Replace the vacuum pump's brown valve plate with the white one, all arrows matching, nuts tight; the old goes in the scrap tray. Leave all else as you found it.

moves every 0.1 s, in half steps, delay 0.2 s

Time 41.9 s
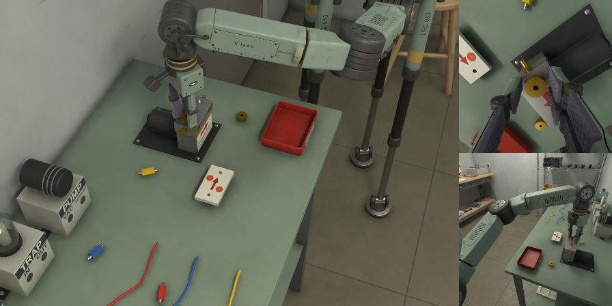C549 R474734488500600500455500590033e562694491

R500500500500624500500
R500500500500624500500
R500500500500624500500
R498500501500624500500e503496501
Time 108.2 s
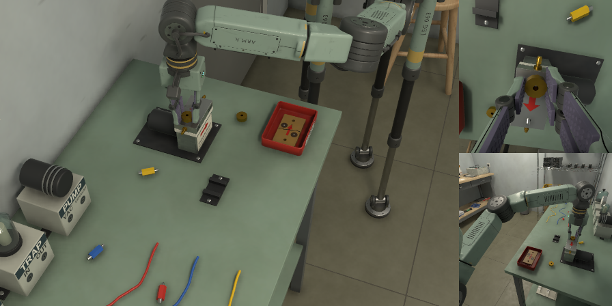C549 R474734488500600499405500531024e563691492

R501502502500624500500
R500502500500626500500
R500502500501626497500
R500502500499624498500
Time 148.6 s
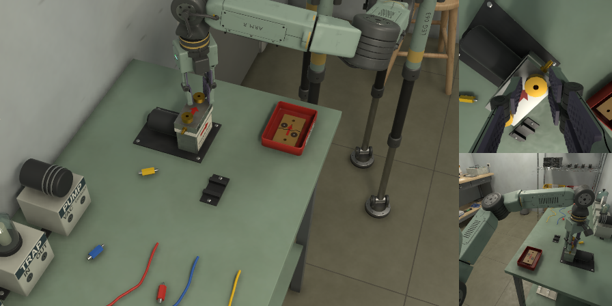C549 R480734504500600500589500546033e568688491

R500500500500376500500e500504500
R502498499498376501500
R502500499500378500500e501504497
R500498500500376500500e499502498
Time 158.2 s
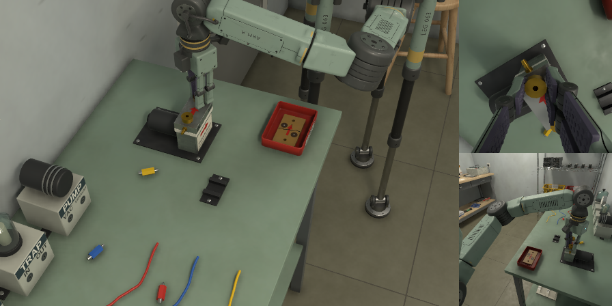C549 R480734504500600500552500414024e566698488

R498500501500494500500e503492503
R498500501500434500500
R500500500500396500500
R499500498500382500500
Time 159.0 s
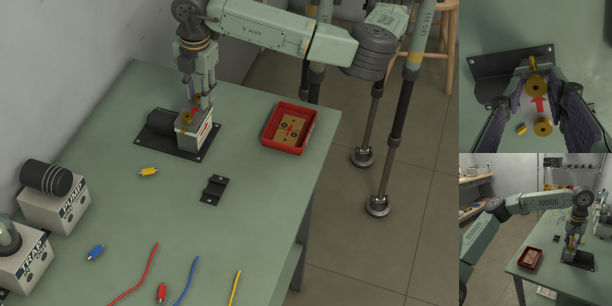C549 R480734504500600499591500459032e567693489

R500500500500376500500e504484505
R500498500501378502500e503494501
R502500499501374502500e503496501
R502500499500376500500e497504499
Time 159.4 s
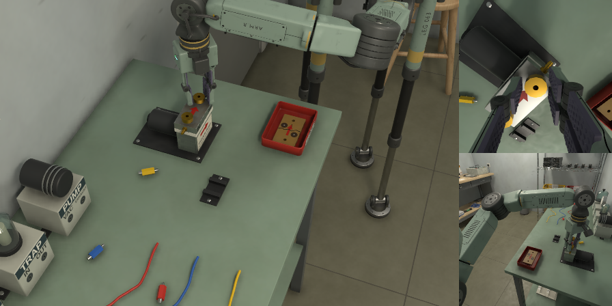C549 R480734504500600499589500545032e568688491

R500500500500376500500
R500500500500378500500e498498501
R502500499500376500500e500498500
R500500500500378500500e500500500
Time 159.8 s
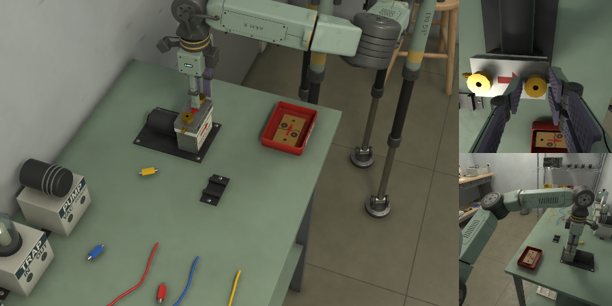C549 R480734504500600500520500598032e569687491

R500500500500376500500e500500500
R500500500500376500500e501496502
R500500500500376500500e499504498
R501500502500378500500
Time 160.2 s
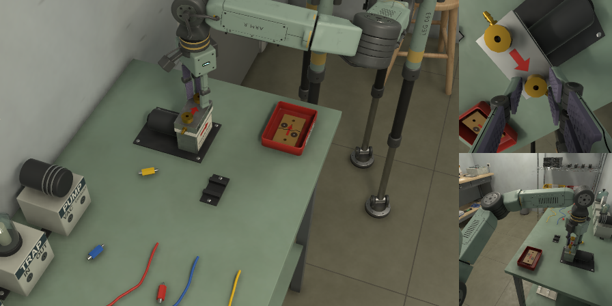C549 R480734504500600500436500577032e569687491

R501500502500376500500e499504498
R500498500500378500500e500502500
R500500500500378500500e499504498
R500500500500376500500e500500500
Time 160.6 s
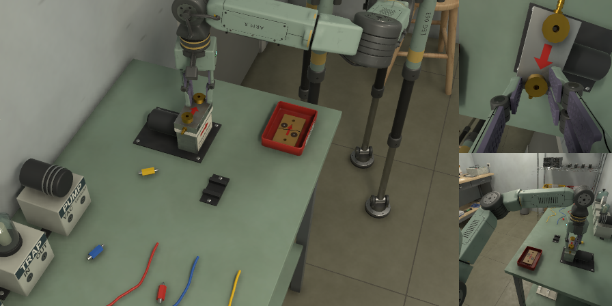C549 R480734504500600500400500498032e569687491

R500500500500386500500
R500502500500426500500
hold
R500500500502496499500
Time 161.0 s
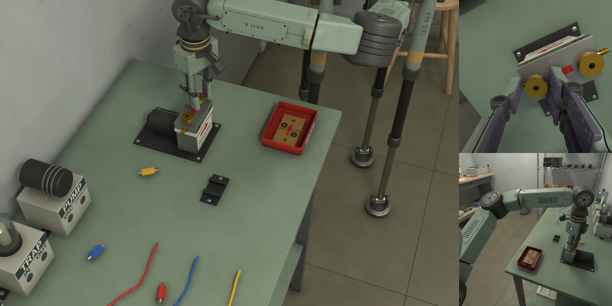C549 R480734504500600500434500425032e569687491

hold
hold
R500500500500518500480
R500500500500538500500
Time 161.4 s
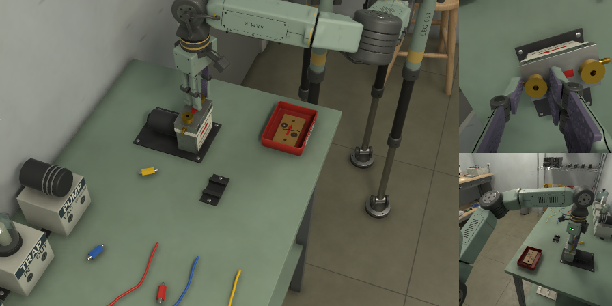C549 R480734504500600501438501421033e569686492

R500500500500570500500
R500500500500598500500
R502500499500614500500
R500500500500616500500
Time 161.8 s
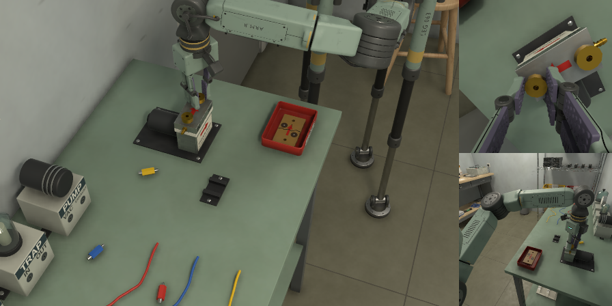C549 R480734504500600501414501449025e569687491

R500500500500614500500e493532490
R500500500500614500500
R500500500500614500500
R500500500500616500500
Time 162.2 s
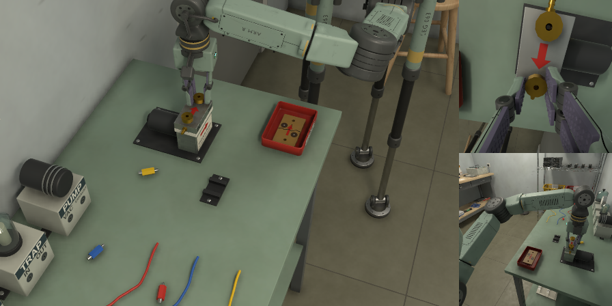C549 R480734504501600500404501528024e567693489

R500500500500616500500e499506498
R500500500500618500500e502498499
R500500500502616499500
R500500500502614499500e499508498
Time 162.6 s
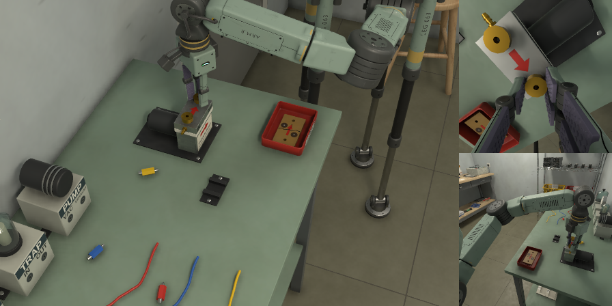C549 R480734504500600499457501590024e566697488

R500500500502614499500e501496502
R500500500502614499500
R500500500502600499500
R500500500502584499500
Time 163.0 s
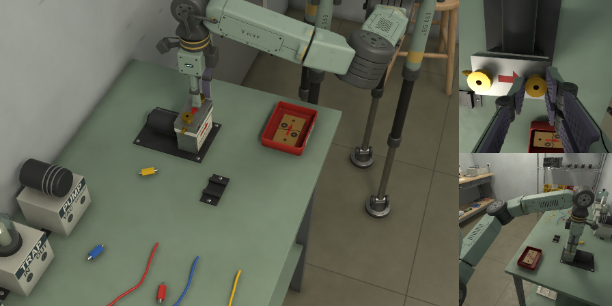C549 R480734504500600499538501593024e566697488

R500500500502564499500e503492501
R501500502500548500500e506480504
R500500500500540500500
R500500500500538500500
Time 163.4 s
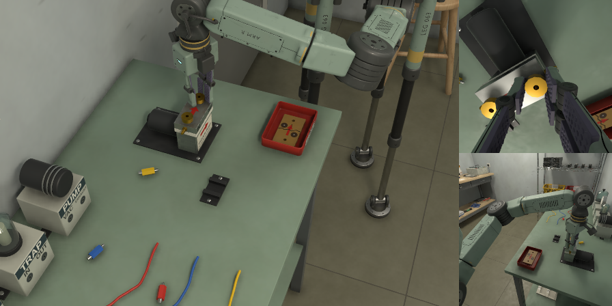C549 R480734504500600499581501558024e566698488

R500500500500538500500
R500500500500538500500
R501500502500538500500
R501500502500538500500
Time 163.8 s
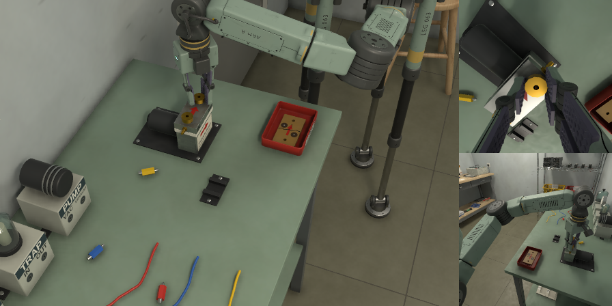C549 R480734504499600499594501534024e566697488

R501500502500538500500
R500500500500536500500
R500500500500530500500e501494502
R500500500500494500500e500498500
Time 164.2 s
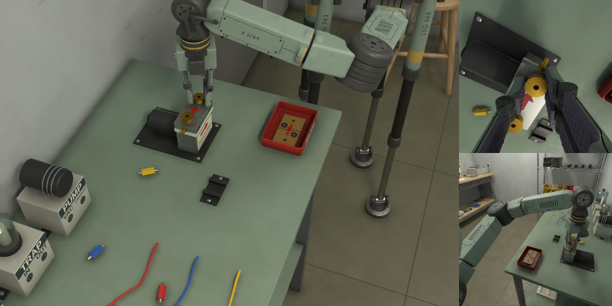C549 R480734504499600500600501508024e566698488

hold
hold
hold
hold
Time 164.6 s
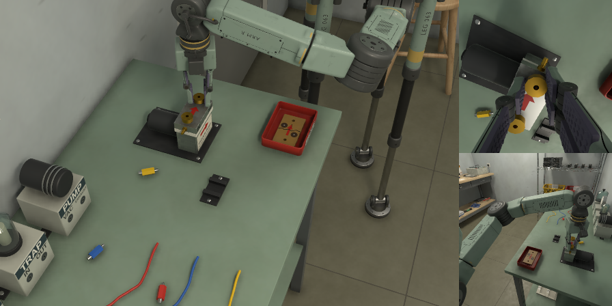C549 R480734504499600500600501507024e566698488

R500500500500512500500e505490502
R500500500500524500500e509480505
R500500500500532500500
R500500500500534500500
R500500500500522500500
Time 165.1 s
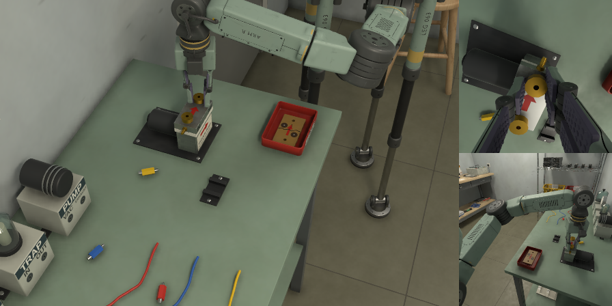C549 R480734504499600500600501497024e566697488

R500500500500510500500
hold
hold
R500500500500518500500
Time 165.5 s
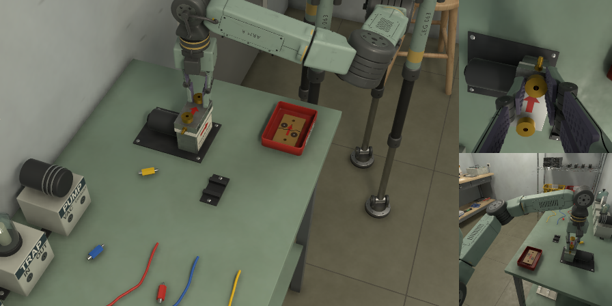C549 R480734504500600500599500484024e566697488

R500500500500530500500
R500500500500524500500
hold
hold
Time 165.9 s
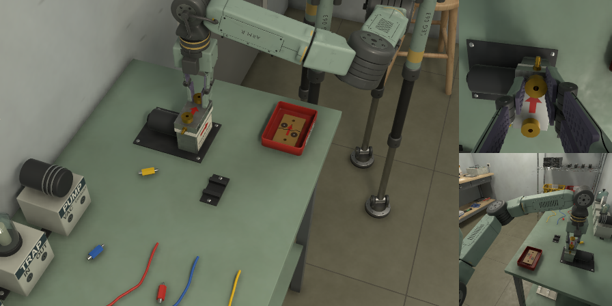C549 R480734504500600500596500472024e566697488

R499500498498524501500
R499500498499542503500
R499500498501532502500
hold
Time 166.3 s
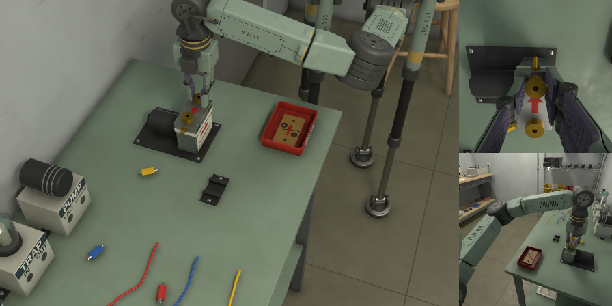C549 R480734504500600500592500461024e566698488

hold
R500500500500500500500
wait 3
R500500500500500500517
hold
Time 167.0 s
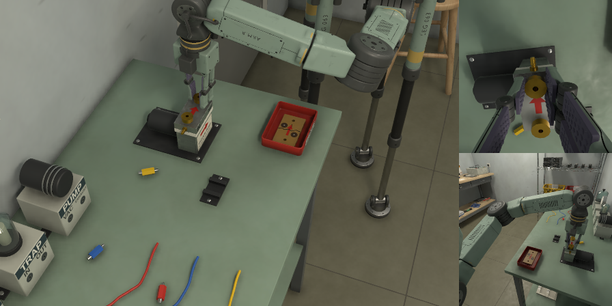C549 R480734504500600500588501453024e566699488

hold
hold
R500498500500500500505
R499478498498502501500
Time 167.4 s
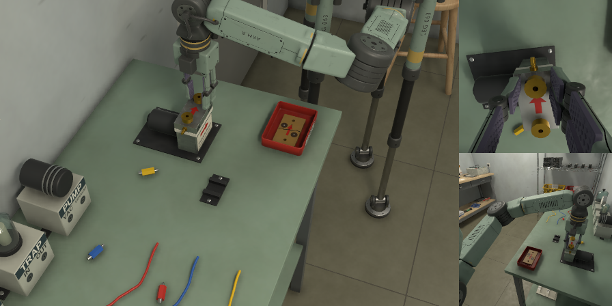C549 R480734504500600500588501453040e566698488

R499452498498502501536
R515428500500502500500
R538414501
R555418500
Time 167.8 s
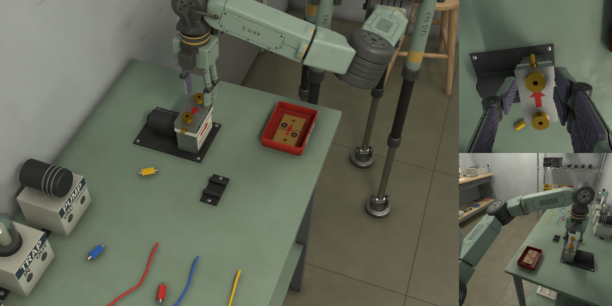C549 R480730504499600500588501452048e565696489

R561438499
R550458500
R535470500
R518484501
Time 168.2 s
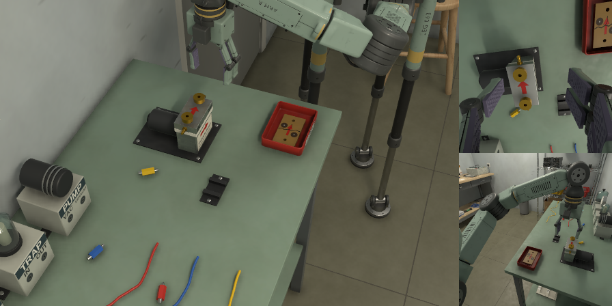C549 R490714504499600500588501452081e572689489

R507494501
hold
R500500500
hold
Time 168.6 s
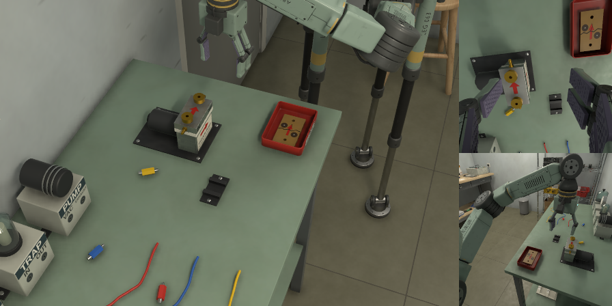C549 R495709504499600500588501452080e576687489

hold
hold
hold
hold
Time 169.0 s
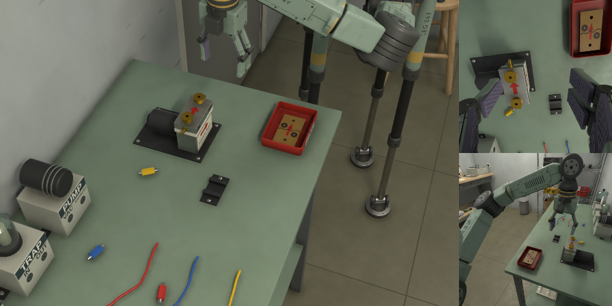C549 R495709504499600500588501452080e576687489

hold
hold
hold
hold
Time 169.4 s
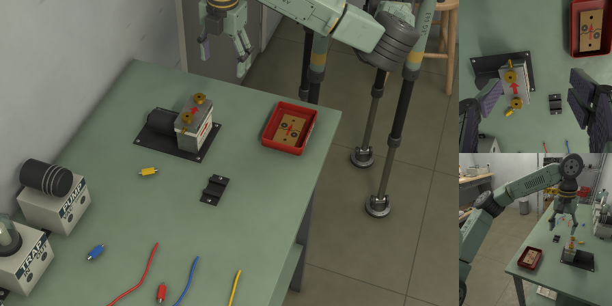C549 R495709504499600500588500452080e576687489

done
